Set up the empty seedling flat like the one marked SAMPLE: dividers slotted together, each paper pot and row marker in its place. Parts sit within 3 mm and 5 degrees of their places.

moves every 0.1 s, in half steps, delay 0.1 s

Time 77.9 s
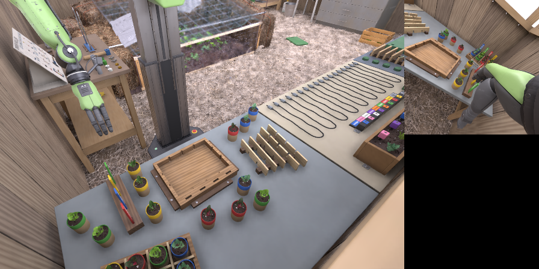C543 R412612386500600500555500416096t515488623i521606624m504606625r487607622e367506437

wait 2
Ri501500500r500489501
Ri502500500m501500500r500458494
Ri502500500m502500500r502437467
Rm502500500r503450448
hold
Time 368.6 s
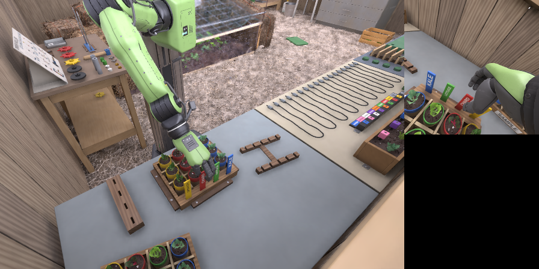C543 R498628345513599501560493421051t515514625i523580626m507579626r490542562e439529398

R511446544520484482500i500503499
R517436560523476480500
R519428568523470477500
R515432566520470477500
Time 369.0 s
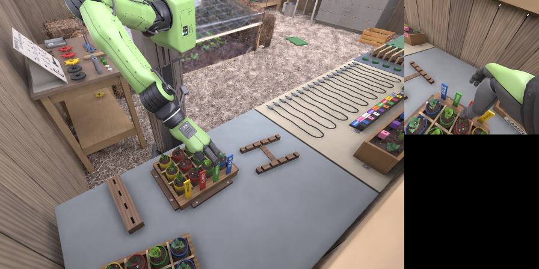C543 R500616354525596516569494427070t515505625i524589625m507589625r490541565e428526400

R511442556515476481500
R508458542512482486500
R505472528507488490500
R502484516503492495500
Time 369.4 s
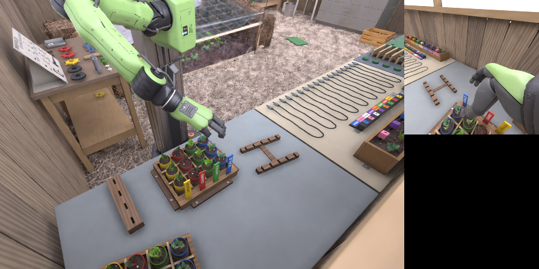C543 R504603367533589532580491440070t515505625i524589625m507589625r490541565e418526403

hold
R499498502
hold
hold
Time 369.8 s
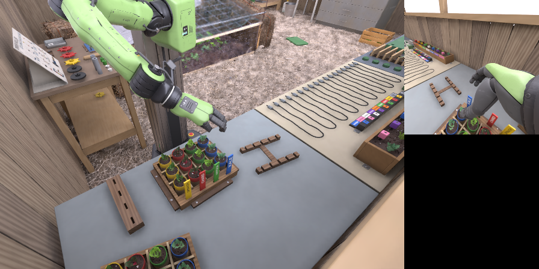C543 R504601369534587535582490443070t515505625i524589625m507589625r490541565e417527403

hold
hold
hold
hold
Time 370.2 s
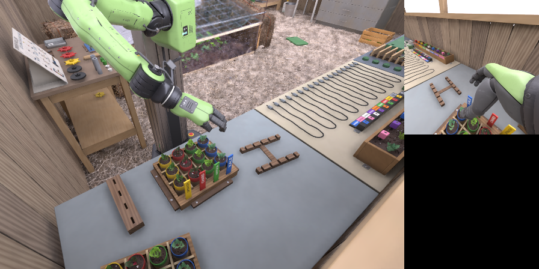C543 R504601369534587535582491443070t515505625i524589625m507589625r490541565e417527403

hold
hold
hold
hold
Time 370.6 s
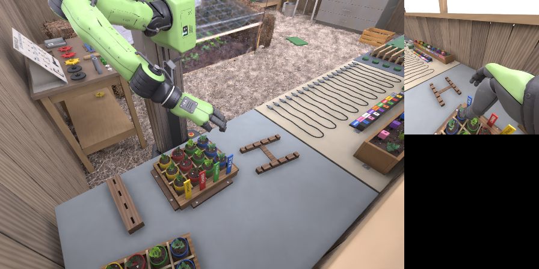C543 R504601369534587535582491443070t515505625i524589625m507589625r490541565e417527403

done
